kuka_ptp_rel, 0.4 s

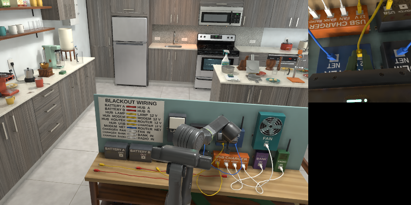R joints 31 18 76 27 51 -42, 555 -278 209, 68 0 -74, 0 100 0, 12. Torso joints 313. Base. Camera -682 6 983, 91 10 -40, 12 -99 2

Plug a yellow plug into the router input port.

PTP_REL {A1 -0.93, A2 1.43, A3 -1.44, A4 -0.64, A5 -0.39, A6 1.09}
GRIP(0.0)
SET_base({forward -0.4, left 0.1, turn_left -0.04})
